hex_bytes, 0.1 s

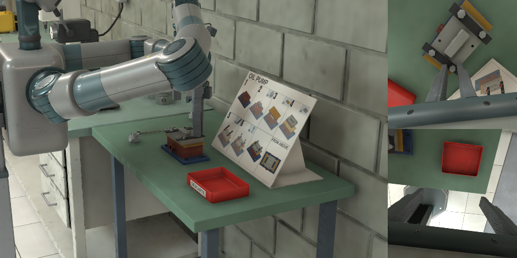R -23 476 1697, 0 100 0, 42 0 -91, 128. L 12 664 1985, 0 100 0, 27 0 96, 21. Camera 756, 0 31 95, 100 0 0

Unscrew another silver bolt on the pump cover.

8008008008008008000008077FE8008007FB823D60
